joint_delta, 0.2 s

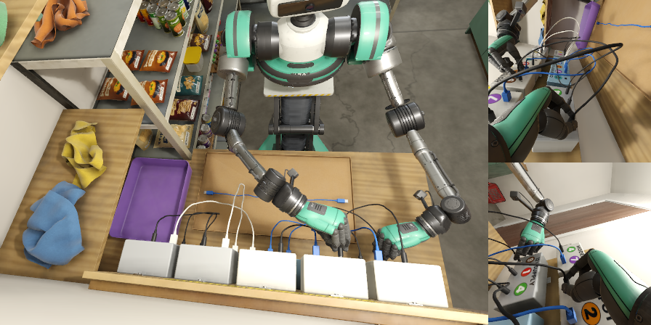R joints 75 6 -40 62 76 -47 -66, 688 88 371, 67 36 -65, -3 88 47, 1, tips 15 35 125, 16 57 126, 6 45 64, -10 43 57, -22 41 51. L joints 56 25 -11 58 80 -75 -104, 685 234 207, 64 -21 -74, 4 97 -24, 1, tips 15 -35 124, 16 -58 125, 6 -45 64, -10 -43 57, -22 -41 51. Torso joints 297. Base. Camera 770 -41 1034, -40 -16 -90, -9 99 -14

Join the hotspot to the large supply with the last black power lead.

R501499501496502500497499t501507498i501492498m500500501r500499501l501500501 L501498499498499501500499t501494498i500505498m500500501r500500501l501500502 B500500500
